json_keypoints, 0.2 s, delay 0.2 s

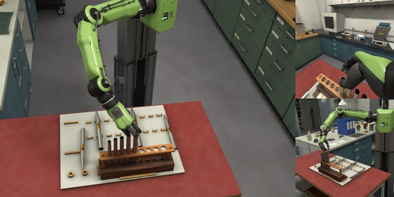R 532 -514 1193, 14 47 -87, 96 -27 1, 27, tips 15 26 124, 24 68 126, 6 68 125, -10 40 66. Base. Camera 1192 -1070 2167, -54 49 -68, 63 77 6
{"arm": {"points": [515.3, -570.9, 1297.4, 509.6, -508.0, 1192.8, 554.4, -520.6, 1193.1], "thumb": [14.9, 26.1, 124.5], "index": [23.9, 67.7, 125.6], "middle": [6.4, 67.6, 124.9], "ring": [-9.7, 40.1, 65.8]}, "base": [0.0, 0.0, 0.000]}

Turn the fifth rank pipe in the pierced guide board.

{"arm": {"points": [511.7, -575.4, 1290.3, 510.4, -507.6, 1188.6, 554.6, -522.8, 1188.6], "thumb": [15.0, 25.8, 124.5], "index": [23.9, 67.6, 125.7], "middle": [6.4, 67.9, 124.9], "ring": [-9.7, 40.1, 65.9]}}
